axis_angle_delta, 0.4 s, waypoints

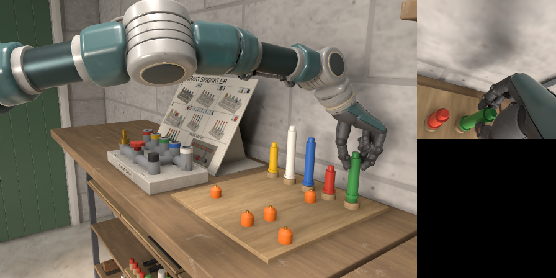R 7 -899 108, 0 0 -100, -9 -100 0, 16, tips 15 31 124, 23 62 125, 6 62 125, -10 40 63, -22 39 57. Base. Camera -563 -398 322, 93 -29 -23, -30 -95 0

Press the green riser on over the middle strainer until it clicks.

position: 1.5 2.9 7.2; rotation: -0.42 -0.59 0.69 0.5; gripper: 0.1; thumb: 0.0 0.5 -0.1; index: 0.0 -0.4 -0.1; middle: 0.0 -0.3 -0.1; ring: 0.0 0.1 -0.3; little: 0.1 0.1 -0.2
base: 0.0 0.0 0.0
